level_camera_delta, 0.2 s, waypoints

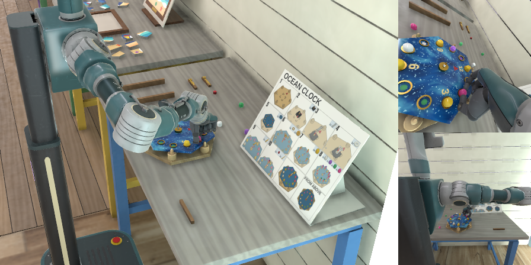R 2 1004 1479, 2 100 -1, 30 1 95, 5, tips 18 32 107, 19 59 109, 7 45 62, -10 42 56, -22 42 51. Base. Camera 1049, 0 55 83, 100 0 0

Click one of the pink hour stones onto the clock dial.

R500499500500500500495t500507496i500492495m500499501r500501499l501500500 B500500500
